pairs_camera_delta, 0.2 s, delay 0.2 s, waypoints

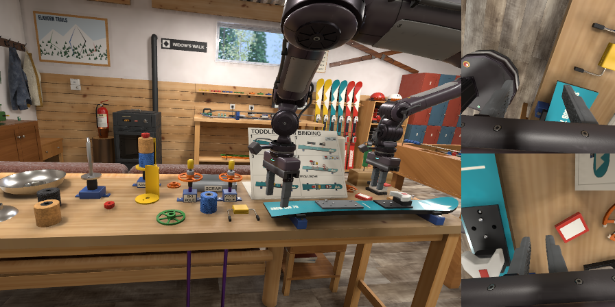R 569 123 882, -6 97 24, -14 -25 96, 20. L 129 121 634, -6 97 24, -34 -24 91, 68. Base. Camera 385, 6 -97 -24

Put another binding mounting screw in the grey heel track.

R: position x=+95 y=-1 z=+40 rotation rx=-0.1 ry=+0.0 rz=-0.2 | L: position x=+0 y=+0 z=+0 rotation rx=-0.1 ry=+0.2 rz=+0.5 | base forward=+0 left=+0 turn_left=+0.0
